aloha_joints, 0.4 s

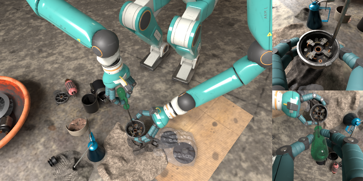R joints 114 36 -88 95 73 -68 109, 495 38 272, -7 11 -99, 92 -37 -10, 13, tips 0 -15 145, 12 12 145, -12 18 146. L joints 50 37 -53 73 -109 -14 -130, 497 82 81, 65 -58 -49, -68 -74 -1, 72, tips 0 46 145, 12 -43 146, -12 -43 146. Torso joints 18. Camera 828 325 846, -51 -36 -78, -54 84 -4
[0.867, 0.651, -0.933, 1.274, -1.905, -0.253, -2.270, 0.57, 0.000, 0.046, 0.145, 0.012, -0.043, 0.146, -0.012, -0.043, 0.146, 1.993, 0.633, -1.544, 1.656, 1.275, -1.194, 1.910, 0.10, 0.000, -0.015, 0.145, 0.012, 0.012, 0.145, -0.012, 0.018, 0.146, 0.018]

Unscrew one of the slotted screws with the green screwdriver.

[0.752, 0.543, -0.746, 1.294, -1.828, -0.221, -2.479, 0.46, 0.000, 0.012, 0.138, 0.012, -0.014, 0.142, -0.012, -0.015, 0.141, 1.903, 0.681, -1.434, 1.649, 1.274, -1.204, 2.678, 0.00, 0.000, 0.012, 0.131, 0.012, -0.007, 0.136, -0.012, -0.010, 0.132, 0.019]
